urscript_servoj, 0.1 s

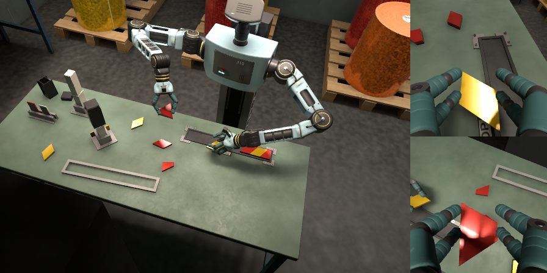R joints 102 82 -88 138 -93 65 -65, 431 -193 249, 48 32 -82, 56 -83 0, 44, tips 19 -31 131, 19 30 131, -19 33 131, -19 -32 131. L joints 58 60 -85 119 -77 37 -142, 377 42 69, 0 -78 -62, -100 0 0, 44, tips 19 30 131, 19 -30 131, -19 -33 131, -19 33 131. Torso joints 641. Base. Camera 1217 295 1297, -56 -21 -80, -41 91 5
servoj([1.7755, 1.4239, -1.5396, 2.4081, -1.6281, 1.1396, -1.1305]) # right
rq_move(153) # right
set_thumb([0.019, -0.031, 0.131]) # right
set_index([0.019, 0.030, 0.131]) # right
set_middle([-0.019, 0.033, 0.131]) # right
set_ring([-0.019, -0.032, 0.131]) # right
servoj([1.0104, 1.0414, -1.4896, 2.0698, -1.3381, 0.6397, -2.4762]) # left
rq_move(154) # left
set_thumb([0.019, 0.030, 0.131]) # left
set_index([0.019, -0.030, 0.131]) # left
set_middle([-0.019, -0.033, 0.131]) # left
set_ring([-0.019, 0.033, 0.131]) # left
set_torso([0.641])
set_base([0.000, 0.000, 0.0000])

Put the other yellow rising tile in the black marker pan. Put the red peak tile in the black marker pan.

servoj([1.7699, 1.4242, -1.5441, 2.3935, -1.6258, 1.1331, -1.1447]) # right
set_thumb([0.019, -0.031, 0.130]) # right
set_middle([-0.019, 0.005, 0.123]) # right
set_ring([-0.019, -0.004, 0.123]) # right
servoj([1.0135, 1.0272, -1.4901, 2.0559, -1.3383, 0.6439, -2.4722]) # left
rq_move(153) # left
set_middle([-0.019, -0.004, 0.123]) # left
set_ring([-0.019, 0.005, 0.123]) # left
set_base([-0.039, 0.027, 0.0751])
